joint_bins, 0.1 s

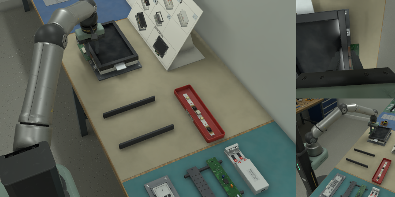R joints 32 54 -4 61 4 65 -36, 593 -379 69, 0 0 -100, 0 100 0, 28. Torso joints 426. Base. Camera -701 -29 1220, 61 -29 -74, -43 -90 0

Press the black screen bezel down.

128 126 128 127 128 131 128 66 128 128 128 128
